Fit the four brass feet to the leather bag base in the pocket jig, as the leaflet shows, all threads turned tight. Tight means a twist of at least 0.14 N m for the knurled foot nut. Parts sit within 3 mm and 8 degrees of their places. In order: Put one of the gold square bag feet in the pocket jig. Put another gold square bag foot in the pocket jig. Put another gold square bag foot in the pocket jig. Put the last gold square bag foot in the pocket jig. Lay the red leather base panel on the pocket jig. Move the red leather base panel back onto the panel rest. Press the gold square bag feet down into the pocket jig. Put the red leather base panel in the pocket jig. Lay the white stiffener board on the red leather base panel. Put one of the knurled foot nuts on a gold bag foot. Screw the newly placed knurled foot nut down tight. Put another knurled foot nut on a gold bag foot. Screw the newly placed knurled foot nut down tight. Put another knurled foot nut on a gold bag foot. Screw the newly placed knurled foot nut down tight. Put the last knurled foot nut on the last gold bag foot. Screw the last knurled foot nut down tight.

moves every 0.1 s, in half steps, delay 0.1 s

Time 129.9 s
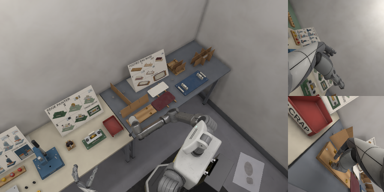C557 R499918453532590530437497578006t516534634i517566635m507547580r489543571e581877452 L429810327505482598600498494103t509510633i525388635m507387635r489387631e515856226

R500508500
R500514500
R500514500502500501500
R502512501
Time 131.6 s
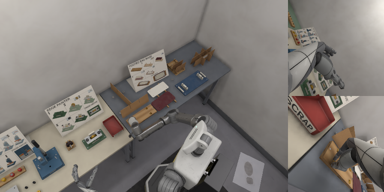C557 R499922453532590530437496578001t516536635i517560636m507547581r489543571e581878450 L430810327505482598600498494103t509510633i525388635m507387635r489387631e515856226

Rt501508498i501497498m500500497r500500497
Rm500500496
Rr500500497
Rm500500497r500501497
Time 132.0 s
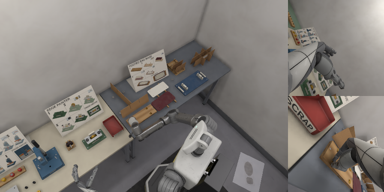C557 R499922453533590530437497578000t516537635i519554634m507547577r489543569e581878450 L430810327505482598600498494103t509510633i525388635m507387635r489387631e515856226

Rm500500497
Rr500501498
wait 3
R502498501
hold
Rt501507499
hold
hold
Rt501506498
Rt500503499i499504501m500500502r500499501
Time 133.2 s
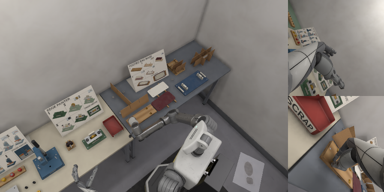C557 R499922453533590530437497578000t516538635i519555634m507547574r489545566e581878450 L430810327505482598600498494103t509510633i525388635m507387635r489387631e515856226

Rt500500499i498508501m500500504r500499504
Rt500498499i498510501m500500506r500499505
Rm500500503
Rt500498500m500500502r500500502
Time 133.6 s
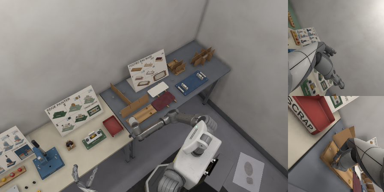C557 R499922453533590530437497578000t516537635i517560635m507547577r489544568e581878450 L429810327505482598600498494103t509510633i525388635m507387635r489387631e515856226

Rt500499500
hold
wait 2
R502486501
R498474506
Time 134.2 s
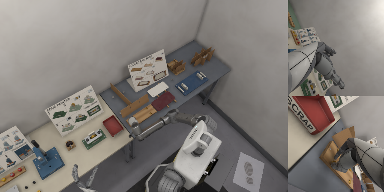C557 R499922453532590530437496578005t516535634i517565635m507547580r489544571e581878450 L429810327505482598600498494103t509510633i525388635m507387635r489387631e515856226

R484472522499500497500
R469476540499502496500
R460486547499502496500
R460492547499502496500
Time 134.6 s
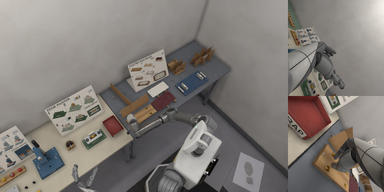C557 R494917459535589530438498578005t516535634i517565635m507547580r489544571e578875452 L430810327505482598600498495103t509510633i525388635m507387635r489387631e515856226

R470502536
R481506523500500500500
R494504511
R501500504e494492504
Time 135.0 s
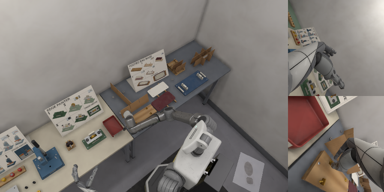C557 R488918466537588529439500579005t516535634i517565635m507547580r489544571e572871452 L429810327505482598600498494103t509510633i525388635m507387635r489387631e515856226

hold
hold
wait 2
R503500499
R503500497
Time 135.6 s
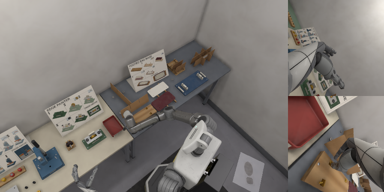C557 R488918466537588529438500579005t516535634i517565635m507547580r489544571e572870453 L429810327505482598600498494103t509510633i525388635m507387635r489387631e515856226

hold
hold
R502498501
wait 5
R502506501
R504514501498500499500
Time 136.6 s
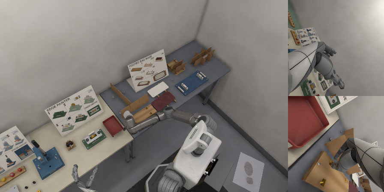C557 R488918466537588529438500579005t516535634i517565635m507547580r489544571e572870452 L429810327505482598600498494103t509510633i525388635m507387635r489387631e515856226

R504516501
R504512501500500500500
R502508501
R502506501
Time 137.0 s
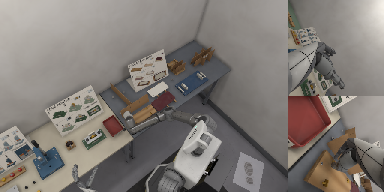C557 R488921466537588529438500579005t516535634i517565635m507547580r489544571e572871452 L429810327505482598600498494103t509510633i525388635m507387635r489387631e515856226

hold
hold
hold
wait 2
R504496501
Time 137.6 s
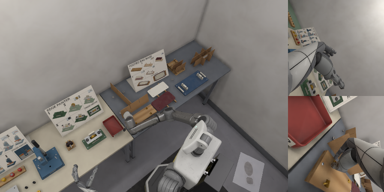C557 R488922466537588529438500579005t516535634i517565635m507547580r489544571e572871451 L430810327505482598600498494103t509510633i525388635m507387635r489387631e515856226

hold
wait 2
Rt500502500i500498500
Rt500504500i500496500
hold
